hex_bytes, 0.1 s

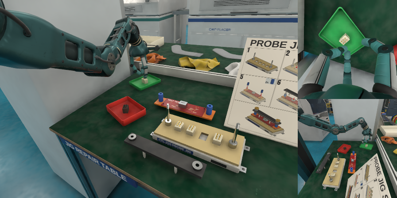R -67 337 799, 0 100 0, -58 0 -81, 29, tips 0 -9 153, 44 25 153, -8 5 153. Base. Camera 408, -4 53 84, 100 8 0

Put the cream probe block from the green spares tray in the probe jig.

7DF7C3827801800772CE3800800800800800800800800800800800800
